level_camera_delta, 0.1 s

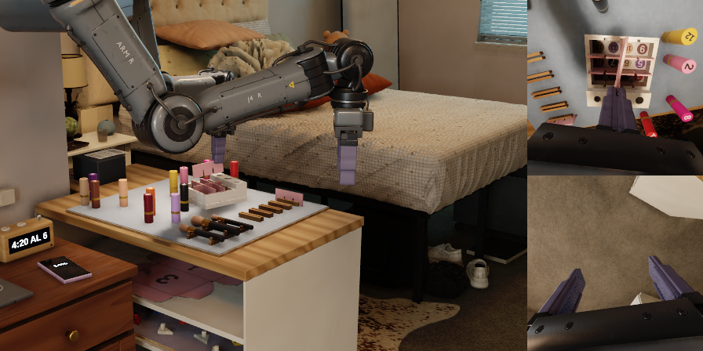R 155 382 1425, 0 100 0, 5 0 100, 94. L -122 532 2106, -3 100 -1, -49 0 87, 2. Base. Camera 1460, 0 27 96, 100 0 0

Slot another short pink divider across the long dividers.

R500500500500500500500 L484504525500485499498 B500500500
